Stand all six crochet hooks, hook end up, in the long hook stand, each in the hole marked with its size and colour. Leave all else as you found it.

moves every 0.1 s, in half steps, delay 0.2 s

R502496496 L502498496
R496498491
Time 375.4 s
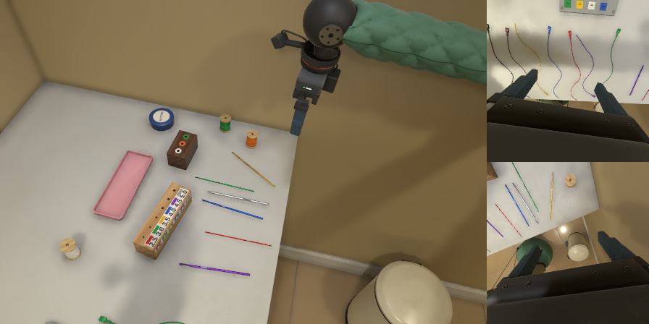C553 R541644388500600500537500593110e665606365 L462650251500600500537500593110e445612127

R483498482499498497483
R466506466499498493500
R450518453498498490460 L499496497
R441532446497496489470
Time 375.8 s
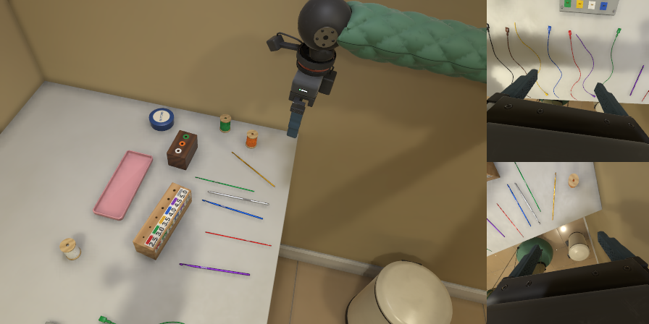C553 R539644386501600500536500593098e663603365 L462651251500600500537500593110e445612127

R438542446496496491462 L501498498
R438554446496496491500
R440562447496498491483
R440566447496498491500
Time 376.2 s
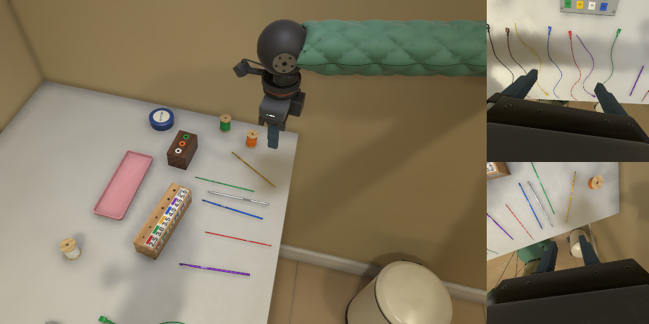C553 R526652375510600497534499594034e649587363 L462651251500600500537500593110e445612127

R441570448496496491500
R448568454496496491500
R451568456496498491500
R459560462495498493500
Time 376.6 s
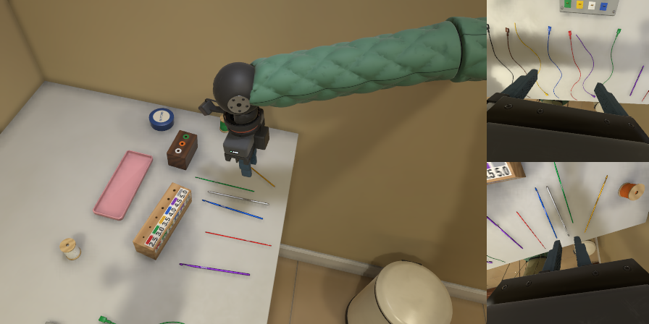C553 R513667365518598495532499595025e629580362 L462651251500600500537500593110e445612127

R469546472497498494500
R481528481497498496500
R487516486499498497500
R495506493
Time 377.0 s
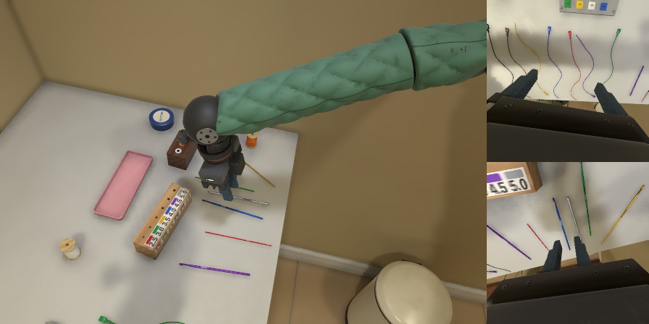C553 R505680358524597492530500595025e611579361 L462651251500600500537500593110e445612127

hold
hold
hold
hold
hold
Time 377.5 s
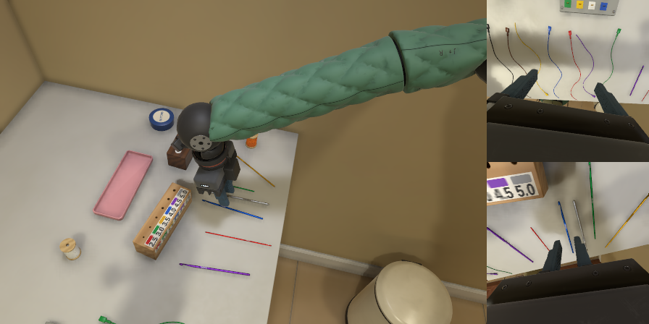C553 R503682357525597492529500596025e607579361 L462651251500600500537500593110e445612127

R504494497
R505492496
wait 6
R501496498
hold
hold
hold
R499514497
